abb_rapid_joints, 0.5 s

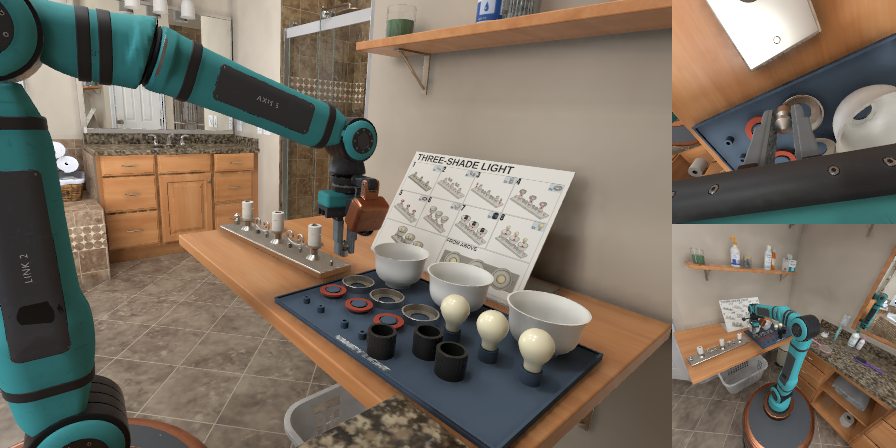R joints -17 -8 116 0 72 95, 537 143 886, 0 -1 -100, 98 22 0, 17. Base. Camera 299 -630 1156, 26 93 -26, 96 -26 5
MoveAbsJ [-17.0,-8.2,115.9,-0.5,72.3,94.6], vmax, fine, tool0;
g_MoveTo 17.4;
Set_base [0.0,0.0,0.0];

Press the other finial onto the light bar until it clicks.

MoveAbsJ [-24.3,-6.2,115.6,0.1,70.8,109.7], vmax, fine, tool0;
g_MoveTo 0.5;
